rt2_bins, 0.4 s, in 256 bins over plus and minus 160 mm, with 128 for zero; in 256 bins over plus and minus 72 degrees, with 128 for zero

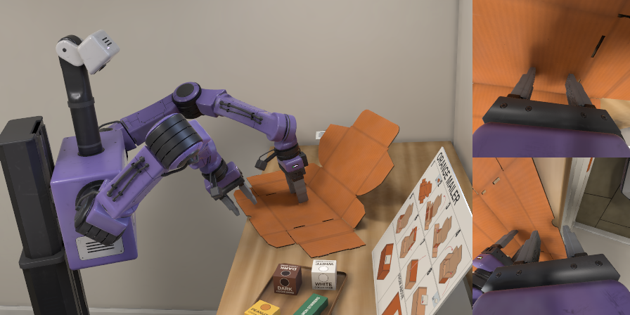R 424 -44 40, 50 11 -86, -87 9 -49, 46. L 594 18 17, 18 1 -98, -6 100 0, 61. Base. Camera 204 -1480 742, 14 92 -36, 98 -18 -10

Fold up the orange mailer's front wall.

0 137 139 110 127 124 125 130 128 128 128 128 128 128 89 128 128 128
